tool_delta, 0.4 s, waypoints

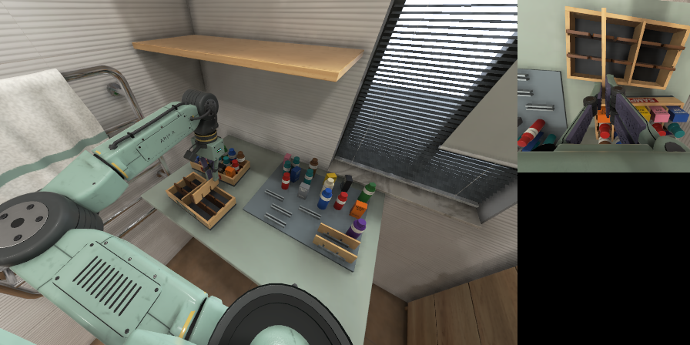R -159 427 431, -3 100 -5, -87 0 49, 4. Base. Camera 545, 0 69 72, 100 0 0

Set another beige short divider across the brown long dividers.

R509513505500501514496 B500500500
